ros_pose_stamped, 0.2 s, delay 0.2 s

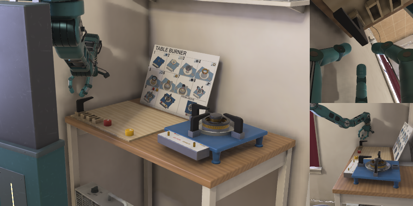R 510 338 112, -45 13 -88, -87 -27 41, 40, tips 0 -28 152, 25 14 152, -25 14 152. Base. Camera -923 -949 646, 81 50 -29, 52 -85 0
pose: {position: {x: 0.5099, y: 0.3380, z: 0.1118}, orientation: {x: 0.765, y: -0.596, z: -0.226, w: 0.090}}
gripper: {position: 0.0400}
thumb: {thumb_x: 0.0000, thumb_y: -0.0281, thumb_z: 0.1523}
index: {index_x: 0.0245, index_y: 0.0142, index_z: 0.1525}
middle: {middle_x: -0.0246, middle_y: 0.0142, middle_z: 0.1520}
base: {forward: 0.0000, left: 0.0000, turn_left: 0.000}

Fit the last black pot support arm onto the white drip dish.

pose: {position: {x: 0.5096, y: 0.3370, z: 0.1009}, orientation: {x: 0.765, y: -0.596, z: -0.226, w: 0.090}}
gripper: {position: 0.0404}
thumb: {thumb_x: 0.0000, thumb_y: -0.0280, thumb_z: 0.1521}
index: {index_x: 0.0243, index_y: 0.0141, index_z: 0.1528}
middle: {middle_x: -0.0246, middle_y: 0.0143, middle_z: 0.1519}
base: {forward: -0.0001, left: 0.0000, turn_left: 0.000}
